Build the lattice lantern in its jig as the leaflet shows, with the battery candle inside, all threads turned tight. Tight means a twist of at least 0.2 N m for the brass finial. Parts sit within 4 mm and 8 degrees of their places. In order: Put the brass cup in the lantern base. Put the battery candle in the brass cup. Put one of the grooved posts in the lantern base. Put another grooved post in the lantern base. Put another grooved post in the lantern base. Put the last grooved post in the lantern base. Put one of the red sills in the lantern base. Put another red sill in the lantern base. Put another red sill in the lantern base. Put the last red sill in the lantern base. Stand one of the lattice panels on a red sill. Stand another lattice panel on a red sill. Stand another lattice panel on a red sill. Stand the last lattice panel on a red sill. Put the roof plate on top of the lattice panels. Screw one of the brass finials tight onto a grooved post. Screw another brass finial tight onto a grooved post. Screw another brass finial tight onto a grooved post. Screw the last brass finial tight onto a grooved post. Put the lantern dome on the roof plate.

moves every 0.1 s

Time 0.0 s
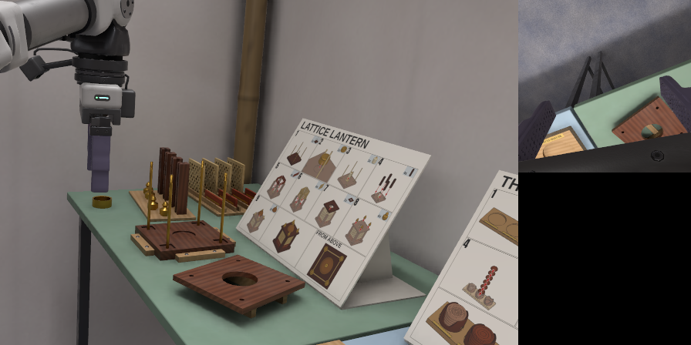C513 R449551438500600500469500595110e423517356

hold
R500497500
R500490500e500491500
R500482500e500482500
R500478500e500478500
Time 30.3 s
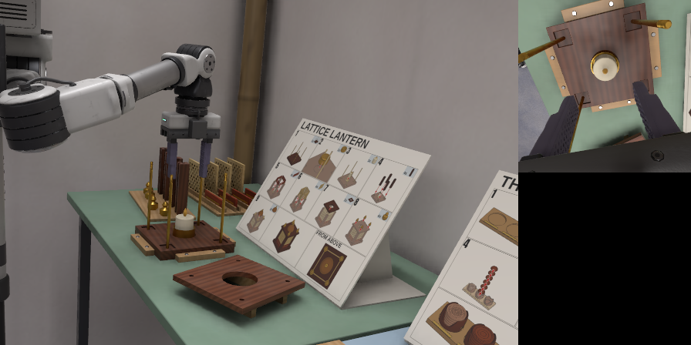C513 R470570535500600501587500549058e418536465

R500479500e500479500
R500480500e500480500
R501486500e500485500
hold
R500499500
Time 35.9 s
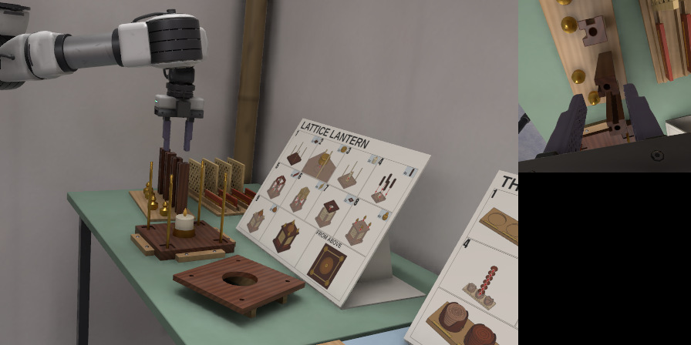C513 R456570595500600500592500538040e463504506

hold
hold
hold
R501511501
R501522502
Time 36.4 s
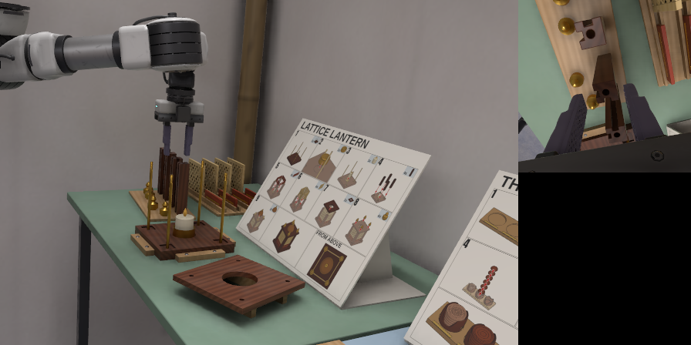C513 R457572595500600500592500538040e464505506

R501525502
R500522501
R500513500
hold
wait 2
R500500500500500501460
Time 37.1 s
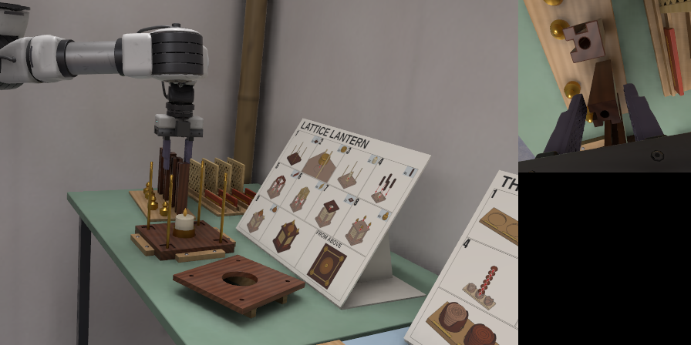C513 R457581595500600500592500538040e464510507

hold
R500500500500500500500
hold
hold
hold
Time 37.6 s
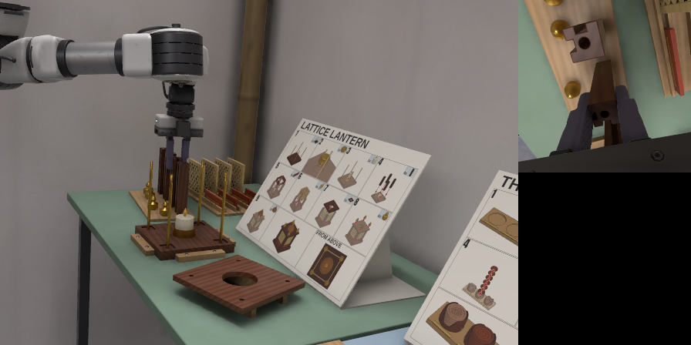C513 R457581595500600500592500538024e464510507

hold
hold
R500496500
R500490500
R500483500
R500478499
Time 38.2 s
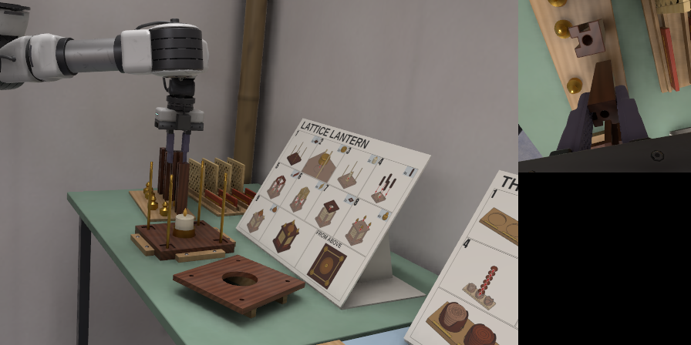C513 R457575596500600500592500538023e464508507

R501470499
R501460500e497485498
R502452497
R504449492
R508451483500499500500
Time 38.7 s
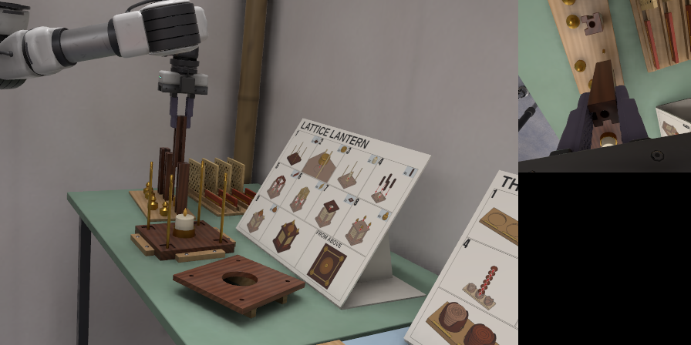C513 R458552593500600500592500538023e462498504

R513457472500498500500
R517465463500497500500
R520473457500496500500
R521478454499496500500
R521479453499497500500
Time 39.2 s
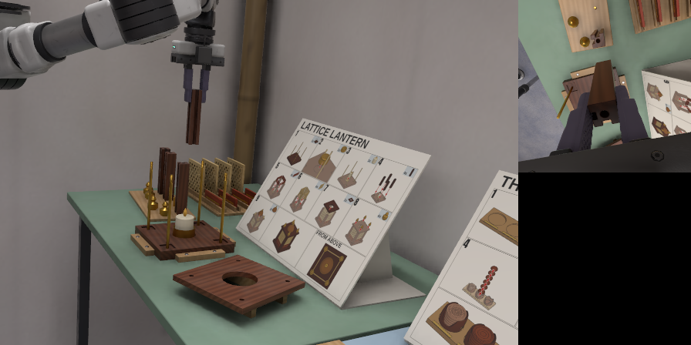C513 R469535571500600500590500544023e454493486

R520487454500497500500
R519501457500496500500
R515512467e484502477
R508520483499499500500e488495487
R502517495
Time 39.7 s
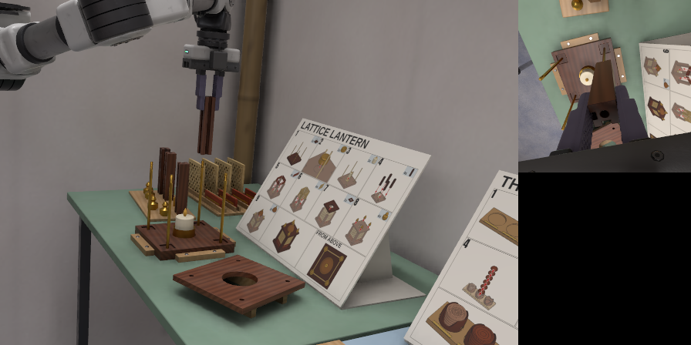C513 R476539555500600500588500548023e446495472

R500508499
hold
hold
hold
R499501501
R498503502
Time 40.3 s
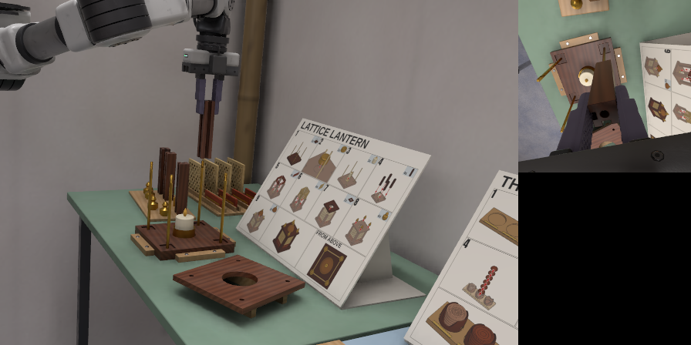C513 R476540555500600500588500548023e446495471

R498505501
R499506500
R499509500
R500515500
R500523500
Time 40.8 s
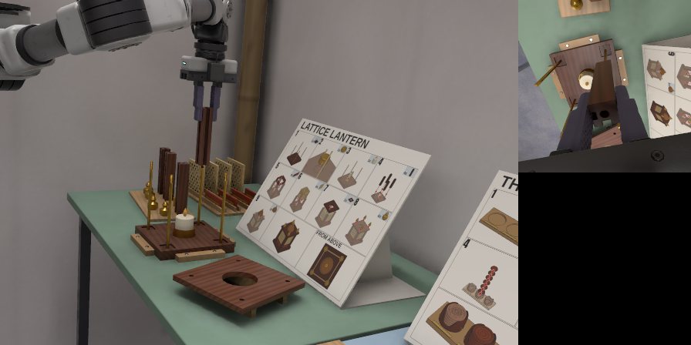C513 R475545555500600500588500548023e446497471

R500530500
R500535500
R499538501
R499540501
R499539500
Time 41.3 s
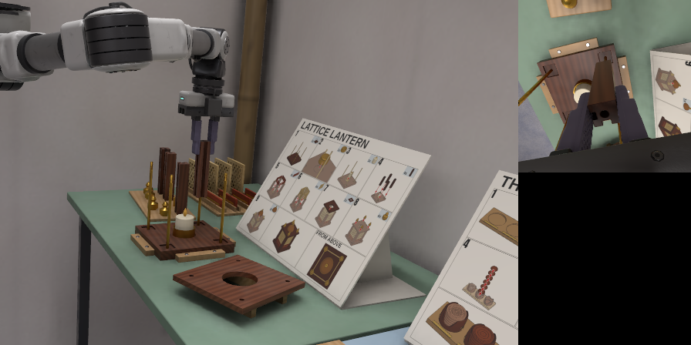C513 R476564555500600499588500548023e448506470

R500535501
R500530501
R499522501
R499514501
R500507500
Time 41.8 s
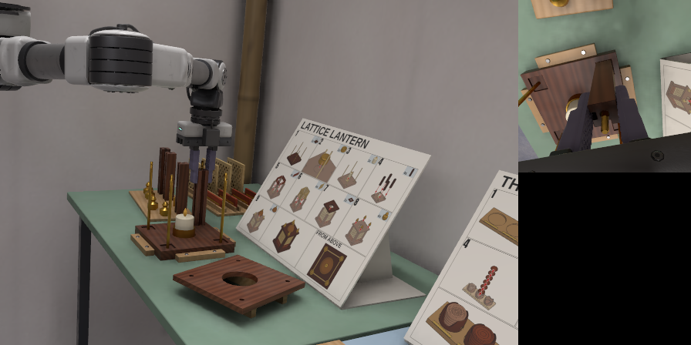C513 R476578555500600500588500548023e449513470

R500502500
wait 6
R500500500500500500516
hold
hold
hold
hold
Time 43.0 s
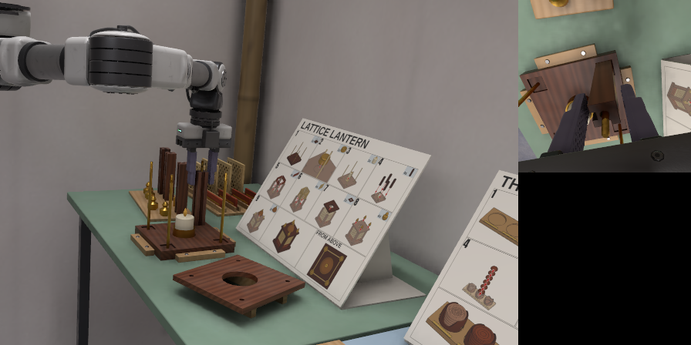C513 R476579555500600500588500548040e449513470

hold
R500496500
R500485500
R500474502
R498467505
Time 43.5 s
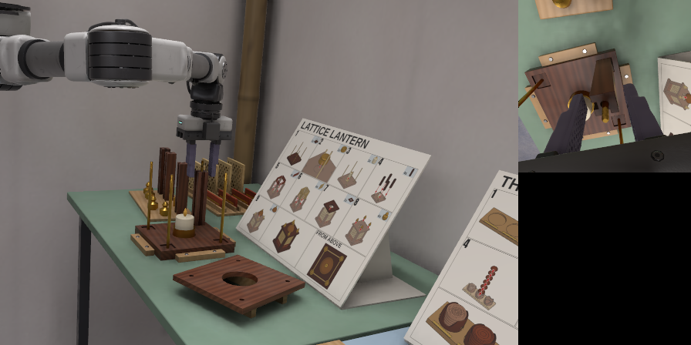C513 R476573555500600500588500548039e448510470

R494466513500501500500
R489471525500503500500
R484481536500504500500
R481493541500505501500
R482504540500505501500
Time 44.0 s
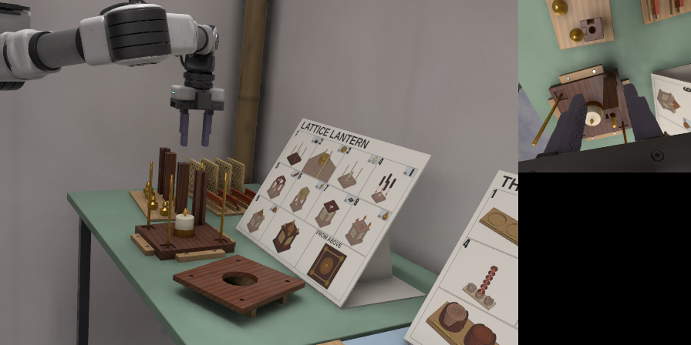C513 R468560570500600500590500543039e454502481

R484516535500504500500
R488522526500503500500
R493522514
R497516506
R499508501
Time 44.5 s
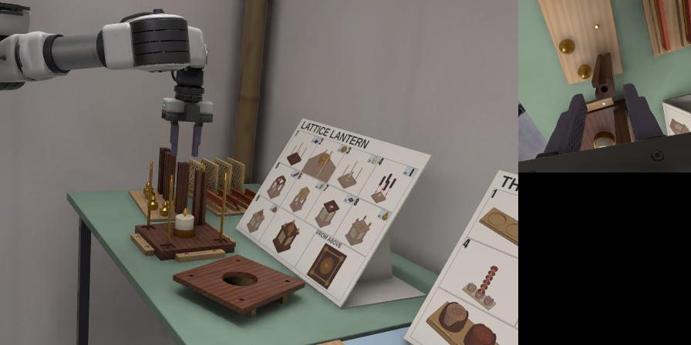C513 R463569581499600499592501539039e460505492

R500502500
hold
hold
R500511500501501500500
R500522500
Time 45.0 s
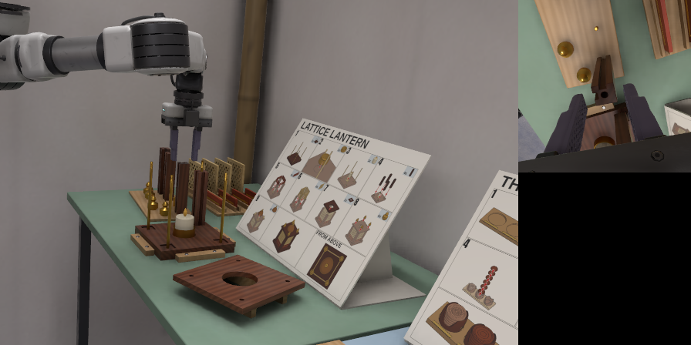C513 R463573582500600500593500538039e460507492

R500525500
R500521500
R500512500500500499500
hold
hold
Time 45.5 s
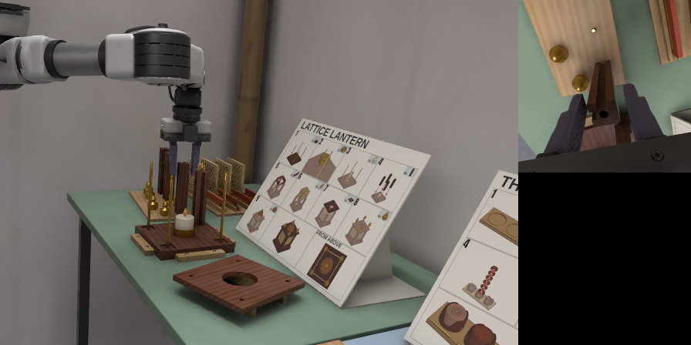C513 R463581582500600500593500538039e461511492

hold
R500500500500500500460
hold
hold
hold
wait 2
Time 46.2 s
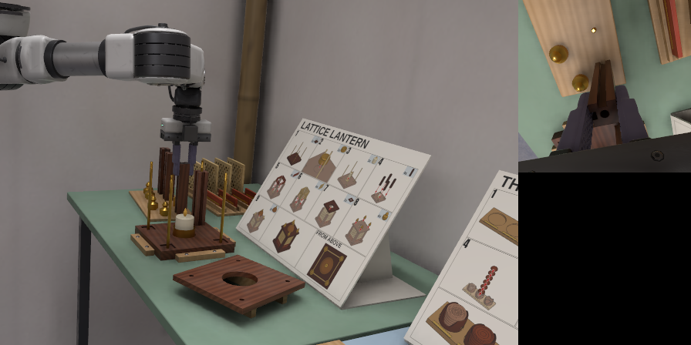C513 R463581582500600500593500538024e461511492

R500496500
R500489500
R500483499
R500478499
R500472500
